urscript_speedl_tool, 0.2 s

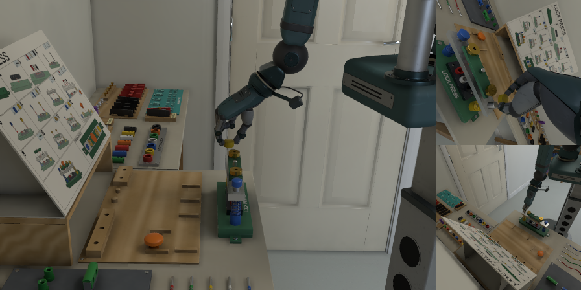R 37 418 1078, -10 95 29, -95 -1 -31, 10, tips 15 30 124, 15 64 125, 7 44 63. Base. Camera 558, 1 37 93, 100 -3 0

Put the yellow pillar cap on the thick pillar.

speedl(in_tool([0.001, -0.039, 0.009, 0.00, 0.00, 0.02]), a=5)
rq_move(255)
set_thumb([0.000, 0.000, 0.000])
set_index([0.000, 0.000, 0.000])
set_middle([0.000, 0.000, 0.000])
set_base([0.000, 0.000, 0.00])
